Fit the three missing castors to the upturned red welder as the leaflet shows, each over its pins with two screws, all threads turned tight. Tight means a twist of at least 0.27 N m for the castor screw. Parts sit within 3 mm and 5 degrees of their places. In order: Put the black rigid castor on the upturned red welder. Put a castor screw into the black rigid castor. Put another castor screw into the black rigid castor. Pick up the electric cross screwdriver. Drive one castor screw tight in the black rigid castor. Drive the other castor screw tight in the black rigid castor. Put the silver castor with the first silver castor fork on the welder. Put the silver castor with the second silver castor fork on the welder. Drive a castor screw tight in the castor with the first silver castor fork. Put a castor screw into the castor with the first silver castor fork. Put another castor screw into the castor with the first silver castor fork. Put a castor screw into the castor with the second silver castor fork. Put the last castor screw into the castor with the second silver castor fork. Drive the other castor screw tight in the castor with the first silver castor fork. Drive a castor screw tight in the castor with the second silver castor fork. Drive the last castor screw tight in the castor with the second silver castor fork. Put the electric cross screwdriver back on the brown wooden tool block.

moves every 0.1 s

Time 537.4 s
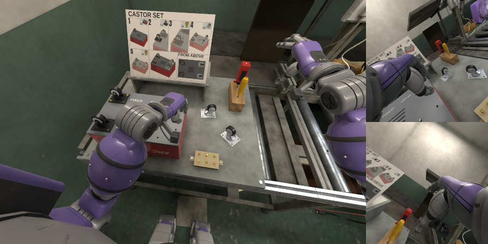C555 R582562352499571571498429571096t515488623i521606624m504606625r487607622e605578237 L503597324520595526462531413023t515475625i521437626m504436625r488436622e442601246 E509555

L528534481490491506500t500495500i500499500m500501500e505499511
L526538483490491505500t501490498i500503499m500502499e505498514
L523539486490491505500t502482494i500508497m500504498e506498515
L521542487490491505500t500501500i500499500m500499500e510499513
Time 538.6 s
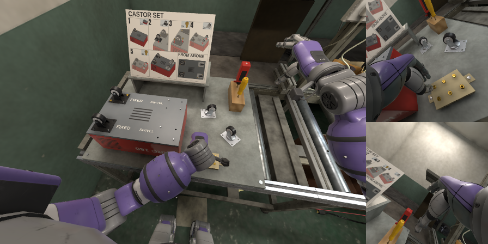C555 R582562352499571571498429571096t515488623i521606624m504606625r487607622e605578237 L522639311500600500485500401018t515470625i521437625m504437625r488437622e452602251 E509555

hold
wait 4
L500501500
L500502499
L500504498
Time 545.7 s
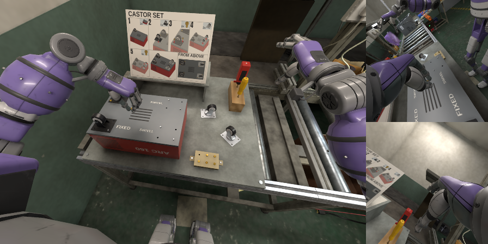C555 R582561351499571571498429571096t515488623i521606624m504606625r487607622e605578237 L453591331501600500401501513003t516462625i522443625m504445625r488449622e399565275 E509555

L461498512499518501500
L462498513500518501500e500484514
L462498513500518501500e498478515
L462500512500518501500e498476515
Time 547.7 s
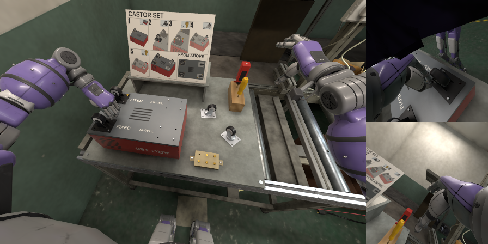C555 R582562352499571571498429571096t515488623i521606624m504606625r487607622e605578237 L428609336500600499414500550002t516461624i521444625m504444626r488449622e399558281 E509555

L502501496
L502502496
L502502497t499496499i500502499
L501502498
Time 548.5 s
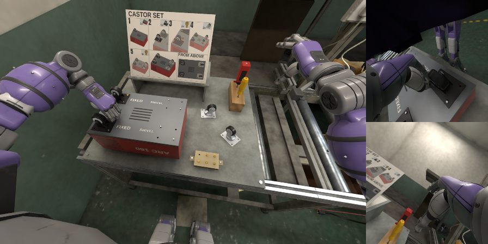C555 R582562352499571571498429571096t515488623i521606624m504606625r487607622e605578237 L429611334500600499414500550002t515462624i521444625m504444626r488449622e398558280 E509555

hold
L500501500
L500502500t500495499
hold
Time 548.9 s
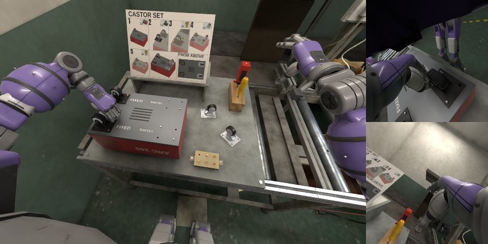C555 R582562352499571571498429571096t515488623i521606624m504606625r487607622e605578237 L429612334500600499414500550002t515461624i521444625m504444626r488449622e398558280 E509555

L500501500
L500501500i500503499
L500502500
L500502500
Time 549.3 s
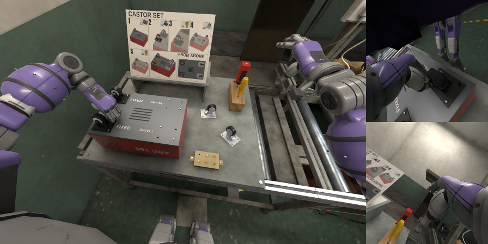C555 R582562352499571571498429571096t515488623i521606624m504606625r487607622e605578237 L429612334500600499414500550002t515461624i521444625m504444626r488449622e398559280 E509555

L500502500i499503499
L500502500
L500502500
L500500500
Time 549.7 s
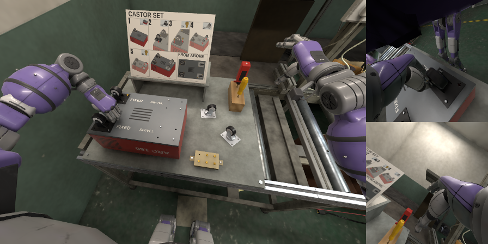C555 R582562352499571571498429571096t515488623i521606624m504606625r487607622e605578237 L429613334500600499414500550002t515461624i521444625m504444626r488449622e398559280 E509555

Lt500494498m500503498
hold
Lm500501499
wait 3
Lt500497499i500502499
Lt500501500i500499500m500499500
Lr500499500
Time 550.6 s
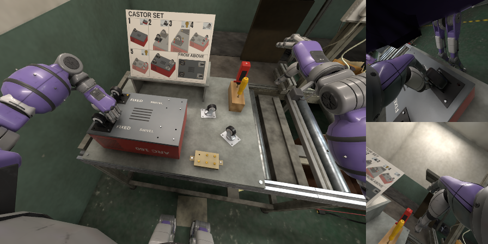C555 R582562352499571571498429571096t515488623i521606624m504606625r487607622e605578237 L429613334500600499414500550004t515463625i521443625m504446625r488449622e398559280 E509555

L501500500t500502500i500498500m500498500r500498500
Lt500502500i500498500m500497500r500497500
Lt500503500i500497500m500496500r500496500
Lt499506499i500495500m500494500r500489500
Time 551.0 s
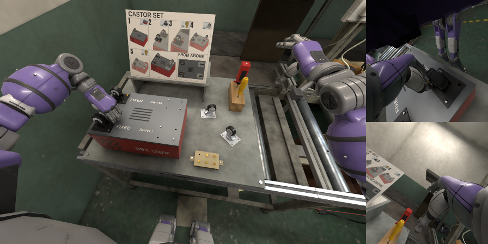C555 R582562352499571571498429571096t515488623i521606624m504606625r487607622e605578237 L429613334500600499414500550009t516466625i521440625m504442624r488446622e398559280 E509555

Lt499506499i500497500r500491500
Lt500503500i500498500m500497501r500493500
Lm500498501
L500494501t500499500
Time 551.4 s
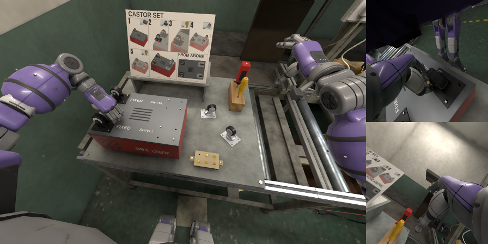C555 R582562352499571571498429571096t515488623i521606624m504606625r487607622e605578237 L429613334500600499414500550018t515471624i521437625m504437625r488437622e398559280 E509555

L501485502t500499500
L502474505
L504465508
L508461505500498500500
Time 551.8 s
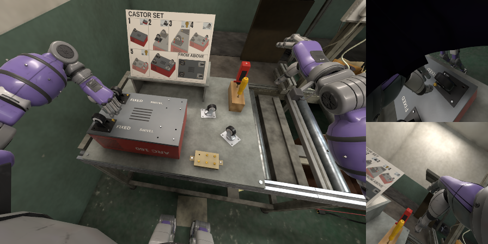C555 R582562352499571571498429571096t515488623i521606624m504606625r487607622e605578237 L430602336500600499414500550018t515470624i521437625m504437625r488436622e398556282 E509555

L514461498500495500500
L525470491500491500500
L539486484500487500500
L547498481500484499500
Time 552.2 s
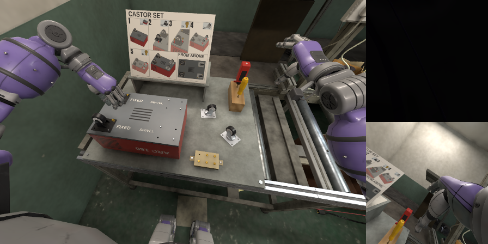C555 R582562352499571571498429571096t515488623i521606624m504606625r487607622e605578237 L441590333499600500408499538018t515470624i521437625m504437625r488436622e395554279 E509555

L549500480500483499500
L551500479500482499500e496503491
L550500480500482499500
L550499480500483499500
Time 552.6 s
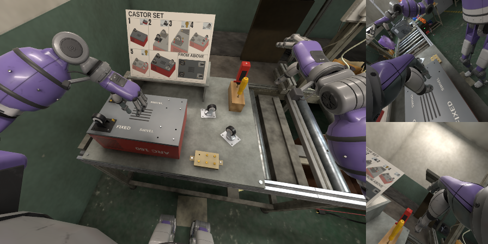C555 R582562352499571571498429571096t515488623i521606624m504606625r487607622e605578237 L462590324499600500401499513018t515470624i521437625m504437625r488436622e394556276 E509555

L551500480500482499500
L551500480500482498500
L549501480500483498500
L549505480500482499500
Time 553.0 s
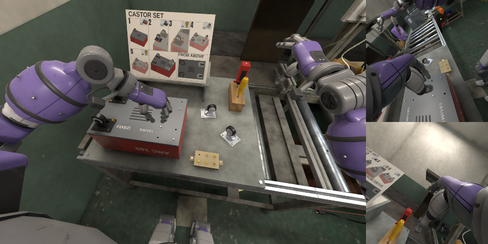C555 R582562352499571571498429571096t515488623i521606624m504606625r487607622e605578237 L484590315500600500401500487018t515470624i521437625m504437625r488436622e400562278 E509555

L546511482500482500500
L543518483500481500500
L539525485501481499500
L533532487501482499500
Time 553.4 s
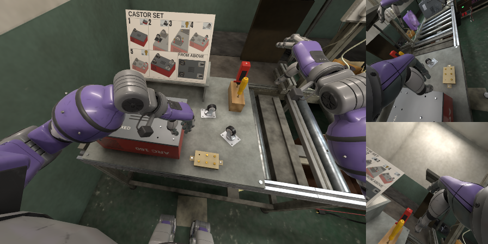C555 R582562352499571571498429571096t515488623i521606624m504606625r487607622e605578237 L503597308500600500409500459018t515470624i521437625m504437625r488436622e413575281 E509555

L529539488500482500500
L526545489500481500500
L522548491501482500500
L520550491501483500500
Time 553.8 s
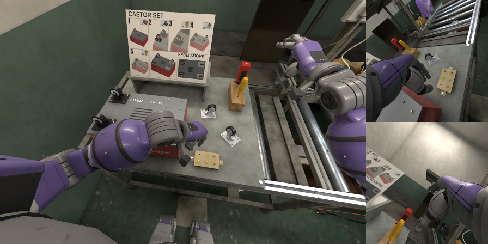C555 R582562352499571571498429571096t515488623i521606624m504606625r487607622e605578237 L515615303500600500423500436018t515470624i521437625m504437625r488436622e425589272 E509555

L518548492500485500500
L513544494500488500500
L508540496501492500500
L503533498
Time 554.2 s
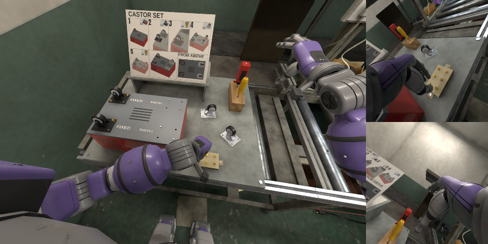C555 R582562352499571571498429571096t515488623i521606624m504606625r487607622e605578237 L521634300501600500436501423018t515470624i521437625m504437625r488436622e433596261 E509555

L500526499500499501500
L499516500
L499508500
hold
